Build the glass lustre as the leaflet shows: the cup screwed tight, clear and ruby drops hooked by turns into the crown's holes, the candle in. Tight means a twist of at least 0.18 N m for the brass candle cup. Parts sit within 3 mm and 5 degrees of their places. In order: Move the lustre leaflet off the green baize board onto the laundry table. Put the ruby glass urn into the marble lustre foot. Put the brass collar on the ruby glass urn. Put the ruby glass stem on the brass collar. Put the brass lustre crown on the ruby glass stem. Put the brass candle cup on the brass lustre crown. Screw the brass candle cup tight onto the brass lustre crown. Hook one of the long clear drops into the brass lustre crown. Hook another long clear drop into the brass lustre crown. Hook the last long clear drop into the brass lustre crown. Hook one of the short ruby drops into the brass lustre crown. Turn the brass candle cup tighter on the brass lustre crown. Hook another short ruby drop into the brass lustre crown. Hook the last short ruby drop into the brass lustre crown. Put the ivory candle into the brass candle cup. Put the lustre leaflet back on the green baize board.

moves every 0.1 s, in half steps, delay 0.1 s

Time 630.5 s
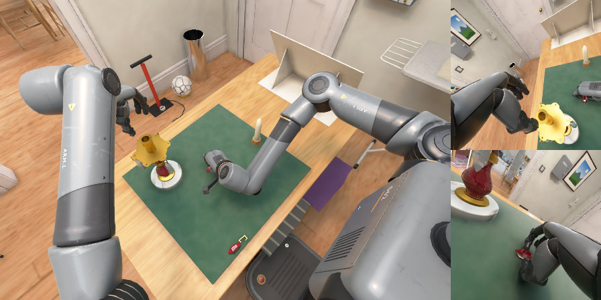C557 R478685349487598518458478588007t517528607i525560609m506543566r487541558e563606366 L437605342500600500486500401057t517490623i527417625m506417624r487460567e458585239

Rt501494500i501508500m500500505r500499504
Rt500494501m500500506r500499506
R500502500m500501506r500499506
Rt500497501
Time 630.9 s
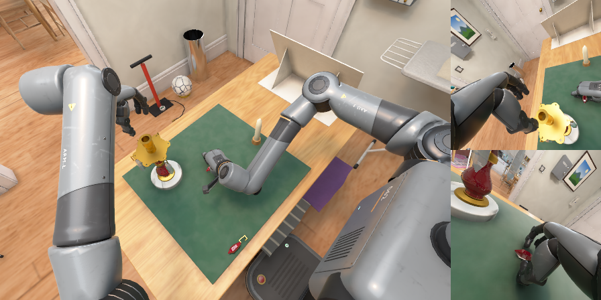C557 R478685349487598518458478588017t517522607i526568609m506543570r487540562e563606366 L437605342500600500486500401057t517490623i527417625m506417624r487460567e458585239

Rm500500502r500500502
Rr500500501
Rt500498500m500500501
hold
R500500500
R500486500
